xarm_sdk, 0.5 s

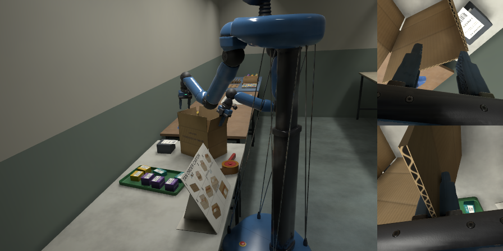R 373 -10 253, 31 21 -93, -95 1 -31, 7. L 633 63 357, 21 -5 -98, 57 82 8, 50. Base. Camera -817 1428 850, 69 -66 -30, -71 -71 -7
right.set_servo_cartesian([373.0, -10.2, 253.1, -161.4, 12.0, -86.8])
right.set_gripper_position(65)
left.set_servo_cartesian([632.8, 63.0, 357.2, 175.4, 11.4, 143.9])
left.set_gripper_position(455)
base.move(0.0, 0.0, 0.0)

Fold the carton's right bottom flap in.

right.set_servo_cartesian([372.9, -10.2, 253.3, -161.5, 11.9, -86.7])
right.set_gripper_position(4)
left.set_servo_cartesian([668.4, 32.5, 355.1, 178.1, 3.9, 111.3])
base.move(-0.2, 0.0, 0.0)
